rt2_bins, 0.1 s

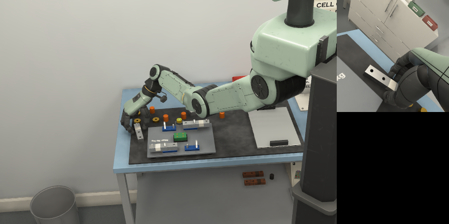R 776 -43 30, 0 0 -100, 54 84 0, 36, tips 19 29 149, 31 83 150, 8 84 150, -13 49 80. Base. Camera -502 911 1222, 61 -54 -58, -70 -71 -8

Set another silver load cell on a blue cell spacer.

0 128 128 128 128 128 128 182 128 130 127 128 126 128 128 127 128 128 128 128 128 128 128
